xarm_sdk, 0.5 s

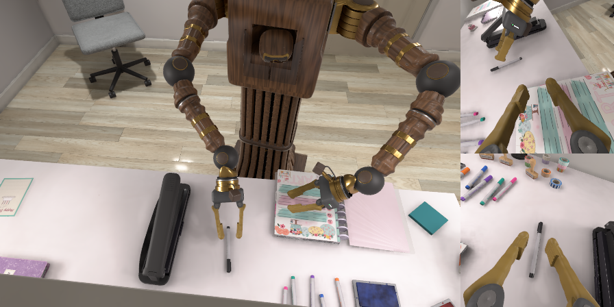R 688 28 66, 73 28 -62, 33 -94 -4, 32. L 552 178 95, 18 -79 -59, -98 -20 -4, 32. Camera 1020 149 851, -60 -21 -78, -31 95 -2
right.set_servo_cartesian([687.8, 27.8, 66.4, -176.0, -51.5, 16.1])
right.set_gripper_position(272)
left.set_servo_cartesian([552.0, 178.5, 94.8, -175.9, -53.8, -82.0])
left.set_gripper_position(274)

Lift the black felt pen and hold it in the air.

right.set_servo_cartesian([694.4, 24.3, 66.2, -180.3, -53.0, 19.0])
left.set_servo_cartesian([555.1, 175.1, 96.2, -175.7, -54.0, -83.9])
